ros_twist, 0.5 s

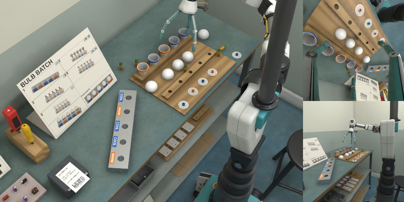R 519 -316 175, 0 31 -95, -16 94 31, 175, tips 0 -96 200, 83 48 200, -83 48 200. Base. Camera -160 900 1488, 35 -50 -79, -82 -57 0

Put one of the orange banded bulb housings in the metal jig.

twist: {linear: {x: 0.057, y: 0.032, z: 0.027}, angular: {x: -0.35, y: -0.04, z: 0.26}}
gripper: {position: 0.175}
thumb: {thumb_x: 0.000, thumb_y: 0.000, thumb_z: 0.000}
index: {index_x: 0.000, index_y: 0.000, index_z: 0.000}
middle: {middle_x: 0.000, middle_y: 0.000, middle_z: 0.000}
cmd_vel: {linear: {x: 0.000, y: 0.000}, angular: {z: 0.000}}
